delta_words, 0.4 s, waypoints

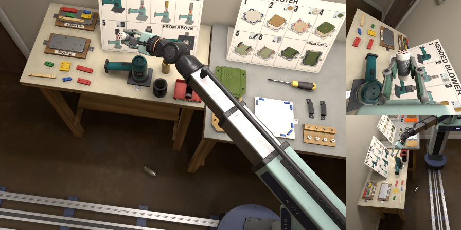R -105 836 665, -76 38 54, 19 -66 73, 28. Base. Camera 1860, 7 92 39, 100 -7 0

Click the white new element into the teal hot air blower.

R right 29 up 1 near 21 tipnear 20 ccw 11 tipleft 28 close 27 B500500500
